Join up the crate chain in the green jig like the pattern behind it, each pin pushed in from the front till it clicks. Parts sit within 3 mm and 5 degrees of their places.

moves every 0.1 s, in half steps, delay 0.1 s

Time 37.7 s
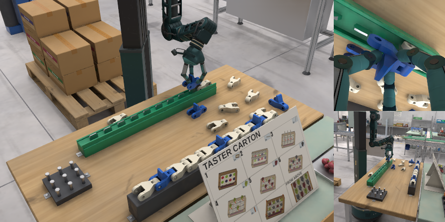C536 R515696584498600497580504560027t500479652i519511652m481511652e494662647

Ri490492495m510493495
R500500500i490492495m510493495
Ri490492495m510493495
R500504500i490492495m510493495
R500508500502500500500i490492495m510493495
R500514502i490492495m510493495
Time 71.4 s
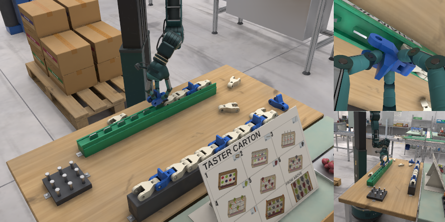C536 R477697556497600498580504560027t500479652i520511652m481511652e497661630

R500524500500498498500
R500528500
R500528500
R500526500
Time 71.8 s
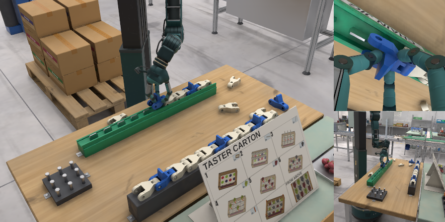C536 R477702556498600498579503561027t500479652i520511652m481511652e497661632

R500518502
R500510502
R500504500
hold
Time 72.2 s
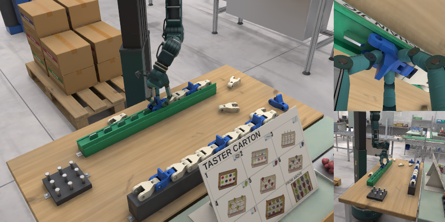C536 R477706556498600498579503561027t500479652i520511652m481511652e497661633

hold
Rt500509496i488493494m512493494
Rt500503499i496498499m504497499
Rt500499500i501500500m499500500
Rt500499500m499501500
Rt500498500i501501500m499501500
Rt500498500i502501500m498501500
Rt500494500i505503500m495503500
Rt500492500i507504500m492504500
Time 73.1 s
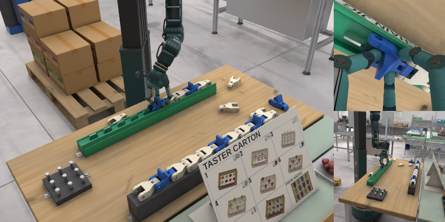C536 R477706556498600498579503561031t500477652i522513653m479512653e497661633

Rm491505500
Ri503502500m491505500
Ri499500500
R500492500i499499500m495503501
